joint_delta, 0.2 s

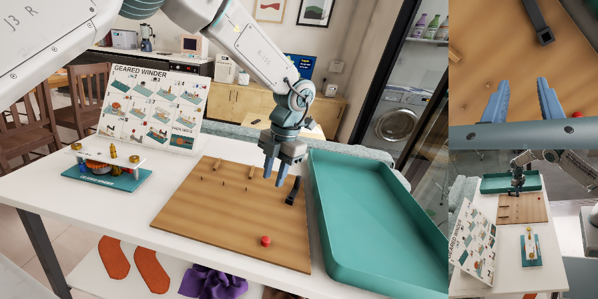R joints 10 50 -27 79 25 57 -14, 603 -273 86, 0 0 -100, -48 -88 0, 33. Torso joints 525. Camera 100 -329 406, 82 33 -46, 42 -90 10

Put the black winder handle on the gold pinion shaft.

R560538539425472519361500
